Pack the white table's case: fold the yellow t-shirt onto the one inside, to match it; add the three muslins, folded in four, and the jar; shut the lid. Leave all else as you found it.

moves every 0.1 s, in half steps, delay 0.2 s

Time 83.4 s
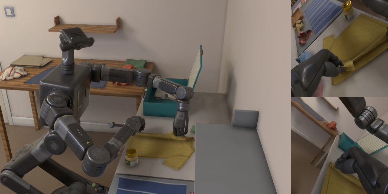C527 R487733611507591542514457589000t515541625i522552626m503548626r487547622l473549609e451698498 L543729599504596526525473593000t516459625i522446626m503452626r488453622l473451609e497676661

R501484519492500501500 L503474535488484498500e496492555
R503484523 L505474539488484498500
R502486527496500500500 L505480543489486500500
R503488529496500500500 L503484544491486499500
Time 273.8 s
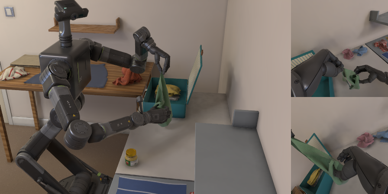C527 R521699609515521597599501484036t515521624i521572625m504572625r488572621l472574609e432679516 L524654625503593464401508512000t515458624i521448626m503455624r487453622l472451609e490669698

hold
hold
R498498501
R497498499
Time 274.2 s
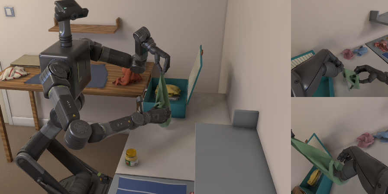C527 R521699609515521597599501484036t515521624i521572625m504572625r488572621l472574609e432679516 L524654625503593464401508512000t515458624i521448626m503455624r487453622l472451609e490669698

R498498494
R497496486
R495494476
R492492464
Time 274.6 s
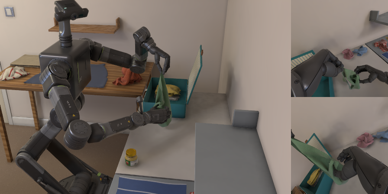C527 R521699608515521597599501484036t515521624i521572625m504572625r488572621l472574609e431679516 L524654625503593464401508512000t515458624i521448626m503455624r487453622l472451609e490669698

R489490452
R490490444
R489488440
R490490448
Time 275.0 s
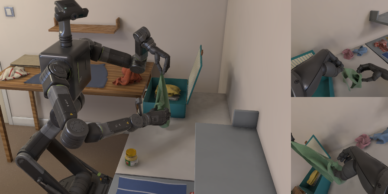C527 R520698602516521597599501484036t515521624i521572625m504572625r488572621l472574609e428675513 L524654625503593464401508512000t515458624i521448626m503455624r487453622l472451609e490669698

R492494471
hold
hold
hold
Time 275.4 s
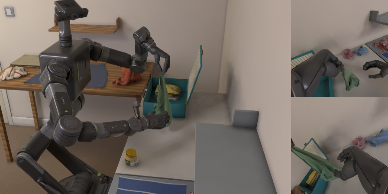C527 R518697592516521597599501484036t515521624i521572625m504572625r488572621l472574609e424669508 L524654624503593465401508512000t515458624i521448626m503455624r487453622l472451609e490669698

hold
hold
hold
hold
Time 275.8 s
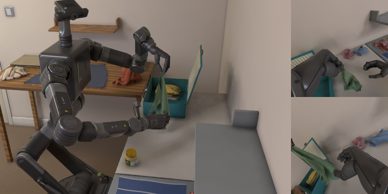C527 R518697592515521597599501484036t515521624i521572625m504572625r488572621l472574609e424669508 L524654625503593465401508512000t515458624i521448626m503455624r487453622l472451609e490669698

hold
hold
hold
hold
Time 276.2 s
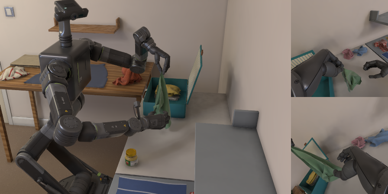C527 R518697592515521597599501484036t515521624i521572625m504572625r488572621l472574609e424669508 L524654625503593465401508512000t515458624i521448626m503455624r487453622l472451609e490669698

hold
hold
hold
hold
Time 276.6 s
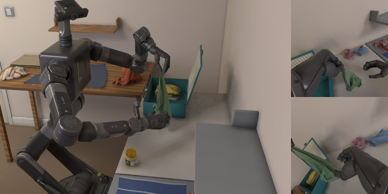C527 R518697592515521597599501484036t515521624i521572625m504572625r488572621l472574609e424669508 L524654625503593465401508512000t515458624i521448626m503455624r487453622l472451609e490669698

hold
hold
hold
hold
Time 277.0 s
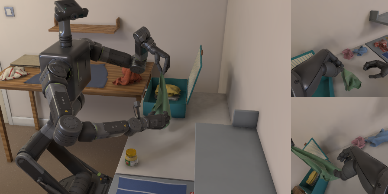C527 R518697592515521597599501484036t515521624i521572625m504572625r488572621l472574609e424669508 L524654625503593465401508512000t515458624i521448626m503455624r487453622l472451609e490669698

hold
hold
hold
hold
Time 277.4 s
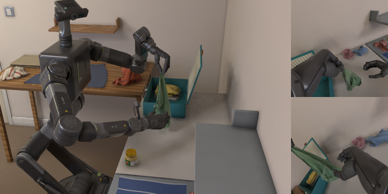C527 R518697592515521597599501484036t515521624i521572625m504572625r488572621l472574609e424669508 L524654625503593465401508512000t515458624i521448626m503455624r487453622l472451609e490669698

hold
hold
hold
hold
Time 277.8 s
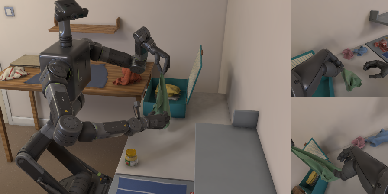C527 R518697592515521597599501484036t515521624i521572625m504572625r488572621l472574609e424669508 L524654625503593465401508512000t515458624i521448626m503455624r487453622l472451609e490669698

hold
hold
hold
hold
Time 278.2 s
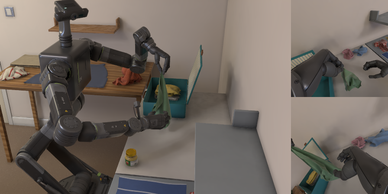C527 R518697592515521597599501484036t515521624i521572625m504572625r488572621l472574609e424669508 L524654625503593465401508512000t515458624i521448626m503455624r487453622l472451609e490669698

hold
hold
hold
hold
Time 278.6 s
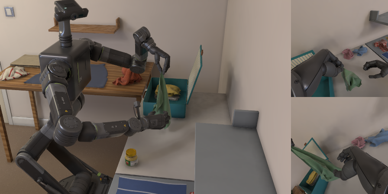C527 R518697592515521597599501484036t515521624i521572625m504572625r488572621l472574609e424669508 L524654625503593465401508512000t515458624i521448626m503455624r487453622l472451609e490669698

hold
R500502511500486506500t500501500m500499500l500499500
R501508519501474513500t500504500i500499500r500498500l500498500e552448507
R503510523498466516500t501516497i500493499m500496499e566438514
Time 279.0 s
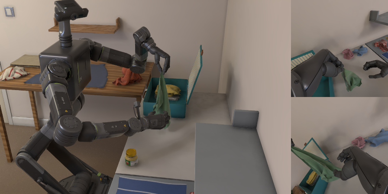C527 R518697592515521597599501484036t515521624i521572625m504572625r488572621l472574609e424669508 L524654625503593465401508512000t515458624i521448626m503455624r487453622l472451609e490669698

R501514523497466519500t500501500i500499500m500499500e565450521
R501512523497468519500t501511497i500494499m500496499e564452526
R499510524498468516500t499493501i500501500m500500501
R497506525498476512500t499494501
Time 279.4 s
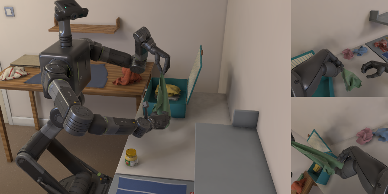C527 R518700596491521597599512506025t516529623i521569625m504570625r488570621l472572609e435659510 L524654625503593465401508512000t515458624i521448626m503455624r487453622l472451609e490669698

R493506526499486507500i500503501
R492506527
R490506530
R490504530
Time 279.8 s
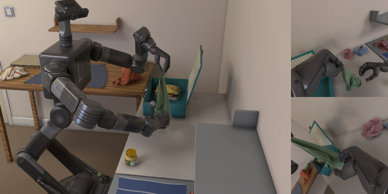C527 R517701600476521595596519520030t515525624i521569625m504570626r488570621l472572609e445654515 L524654625503593465401508512000t515458624i521448626m503455624r487453622l472451609e490669698

R491504532
R491502532
R491502532
R494500522
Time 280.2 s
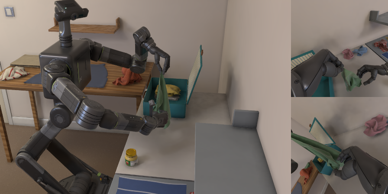C527 R516703606476521595596519520030t515524624i521570625m504570626r488570621l472572609e446655517 L524654625503593465401508512000t515458624i521448626m503455624r487453622l472451609e490669698

hold
hold
hold
hold
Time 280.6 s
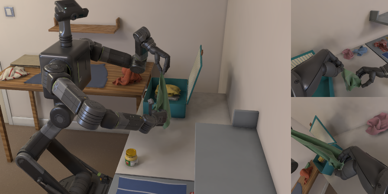C527 R515703609476521595596519520030t515524624i521570625m504570626r488570621l472572609e447656518 L524654625503593464401508512000t515458624i521448626m503455624r487453622l472451609e490669698

hold
Rt500502500i500498500m500497499r500499500l500498500
Rt500505500i500495500m500494499r500496500l500495500
Ri500495500l500495500
Rt500504500i500495500m500496500r500496500l500495500
Rt500504500i500495500m500496500r500496500l500495500
